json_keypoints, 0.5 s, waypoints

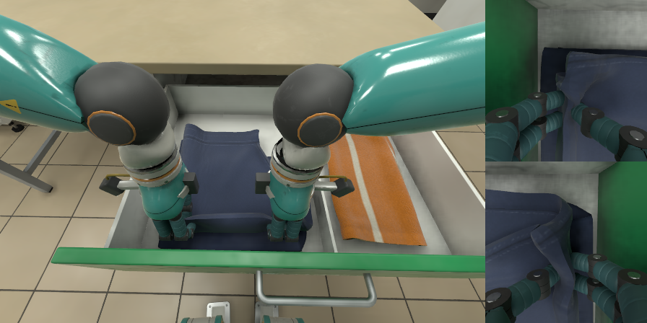R 272 -63 72, -17 0 -99, -99 1 17, 4, tips 0 -12 145, 12 10 145, -12 9 146. L 272 104 73, -17 0 -99, 99 -1 -17, 2, tips 0 11 145, 12 -8 146, -12 -8 146. Base. Head 0 57. Camera 178 0 421, 54 0 -84, 0 -100 0
{"right": {"points": [292.4, -63.2, 189.9, 284.4, -63.2, 69.5, 260.4, -62.9, 73.6], "thumb": [0.0, -12.2, 144.7], "index": [11.5, 9.6, 145.3], "middle": [-11.5, 8.9, 145.6]}, "left": {"points": [292.4, 104.3, 191.5, 283.2, 104.0, 71.3, 261.2, 104.2, 75.1], "thumb": [0.0, 11.5, 145.1], "index": [11.5, -8.0, 146.5], "middle": [-11.5, -7.8, 146.0]}, "base": [0.0, 0.0, 0.000], "head": [0.001, 1.000]}

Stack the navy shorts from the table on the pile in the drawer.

{"right": {"points": [289.7, -63.3, 183.3, 279.4, -63.1, 63.3, 259.3, -62.9, 66.7], "thumb": [0.0, 6.8, 134.7], "index": [11.5, -3.6, 139.1], "middle": [-11.5, -3.6, 139.4]}, "left": {"points": [289.2, 104.3, 185.2, 278.8, 104.0, 65.2, 259.1, 104.1, 68.6], "thumb": [0.0, -7.8, 134.7], "index": [11.5, 6.5, 139.0], "middle": [-11.5, 5.7, 139.5]}, "base": [0.0, 0.2, 0.000]}
